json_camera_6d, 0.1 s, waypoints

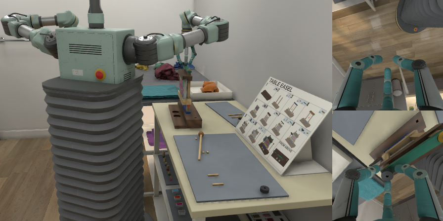R 110 -270 1586, -2 94 33, -89 14 -44, 40, tips 0 -28 146, 24 14 147, -24 14 147. L -526 -268 1610, -2 94 33, 44 31 -84, 29, tips 0 22 147, 19 -11 147, -20 -11 147. Base. Camera 571, 2 -94 -33
{"right": {"position": [0.110, -0.270, 1.586], "rotation": [0.465, 0.300, -0.833, -0.885, 0.140, -0.443], "gripper": 0.040, "thumb": [0.000, -0.028, 0.146], "index": [0.024, 0.014, 0.147], "middle": [-0.024, 0.014, 0.147]}, "left": {"position": [-0.526, -0.268, 1.610], "rotation": [0.898, -0.129, 0.421, 0.439, 0.306, -0.845], "gripper": 0.029, "thumb": [0.000, 0.022, 0.147], "index": [0.019, -0.011, 0.147], "middle": [-0.020, -0.011, 0.147]}, "base": [0.000, 0.000, 0.000]}

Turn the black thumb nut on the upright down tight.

{"right": {"position": [0.110, -0.270, 1.586], "rotation": [0.708, 0.244, -0.662, -0.706, 0.224, -0.672], "gripper": 0.039, "thumb": [0.000, -0.028, 0.146], "index": [0.024, 0.014, 0.147], "middle": [-0.024, 0.014, 0.147]}, "left": {"position": [-0.526, -0.268, 1.609], "rotation": [0.898, -0.128, 0.421, 0.439, 0.306, -0.845], "gripper": 0.028, "thumb": [0.000, 0.022, 0.147], "index": [0.019, -0.011, 0.147], "middle": [-0.019, -0.011, 0.146]}, "base": [0.000, 0.000, 0.001]}
